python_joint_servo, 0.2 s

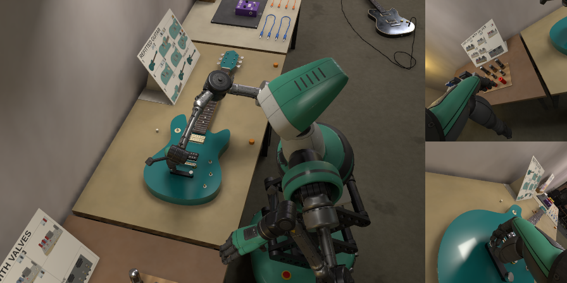R joints 124 10 -110 81 89 -108 142, 561 -64 81, 1 -2 -100, 21 -98 2, 4, tips 10 38 123, 24 60 126, 7 55 124, -10 42 56, -22 42 51. L joints 0 70 73 128 92 -113 20, 337 416 258, 0 0 -100, -100 0 0, 96, tips 15 12 123, 21 -106 124, 4 -106 125, -13 -107 122, -28 -104 102. Torso joints 144. Base. Camera 438 1024 1400, -3 -68 -74, -100 7 -3
right.servo_j([2.169, 0.175, -1.922, 1.418, 1.549, -1.882, 2.483])
right.gripper.move(0.004)
right.move_thumb(0.010, 0.038, 0.123)
right.move_index(0.024, 0.060, 0.126)
right.move_middle(0.007, 0.055, 0.124)
right.move_ring(-0.010, 0.042, 0.056)
right.move_little(-0.022, 0.042, 0.051)
left.servo_j([0.006, 1.218, 1.269, 2.229, 1.600, -1.966, 0.345])
left.gripper.move(0.096)
left.move_thumb(0.015, 0.012, 0.123)
left.move_index(0.021, -0.106, 0.124)
left.move_middle(0.004, -0.106, 0.125)
left.move_ring(-0.013, -0.107, 0.122)
left.move_little(-0.028, -0.104, 0.102)
torso.move(0.144)
base.move(0.000, 0.000, 0.000)

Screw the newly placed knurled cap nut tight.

right.servo_j([2.162, 0.164, -1.921, 1.396, 1.554, -1.890, 2.499])
right.gripper.move(0.000)
right.move_thumb(0.021, 0.061, 0.113)
right.move_index(0.021, 0.043, 0.119)
right.move_middle(0.006, 0.046, 0.119)
right.move_ring(-0.011, 0.042, 0.056)
right.move_little(-0.021, 0.041, 0.052)
left.servo_j([0.005, 1.218, 1.267, 2.227, 1.599, -1.964, 0.344])
base.move(0.000, 0.000, 0.001)
